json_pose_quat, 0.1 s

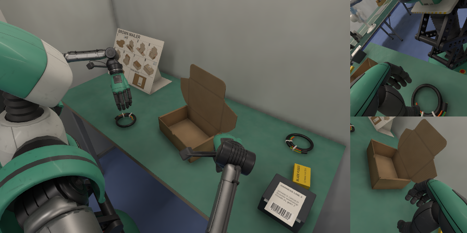R 477 -254 152, 12 12 -99, 66 73 17, 44, tips 15 17 124, 21 76 125, 4 77 126, -13 77 121, -27 78 109. L 376 279 106, -1 0 -100, 29 96 0, 49, tips 15 -15 124, 21 -79 125, 4 -79 125, -12 -79 122, -28 -82 109. Base. Camera 150 -533 668, 42 65 -63, 82 -57 -5
{"right": {"position": [0.477, -0.254, 0.152], "rotation": [0.033, 0.356, 0.931, 0.078], "gripper": 0.044, "thumb": [0.015, 0.017, 0.124], "index": [0.021, 0.076, 0.125], "middle": [0.004, 0.077, 0.126], "ring": [-0.013, 0.077, 0.121], "little": [-0.027, 0.078, 0.109]}, "left": {"position": [0.376, 0.279, 0.106], "rotation": [0.005, -0.148, -0.989, 0.001], "gripper": 0.049, "thumb": [0.015, -0.015, 0.124], "index": [0.021, -0.079, 0.125], "middle": [0.004, -0.079, 0.125], "ring": [-0.012, -0.079, 0.122], "little": [-0.028, -0.082, 0.109]}, "base": [0.000, 0.000, 0.000]}

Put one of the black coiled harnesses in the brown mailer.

{"right": {"position": [0.476, -0.254, 0.152], "rotation": [0.034, 0.356, 0.931, 0.078]}, "left": {"position": [0.375, 0.279, 0.106], "rotation": [0.005, -0.148, -0.989, 0.000], "gripper": 0.050, "ring": [-0.012, -0.080, 0.122], "little": [-0.028, -0.081, 0.109]}}
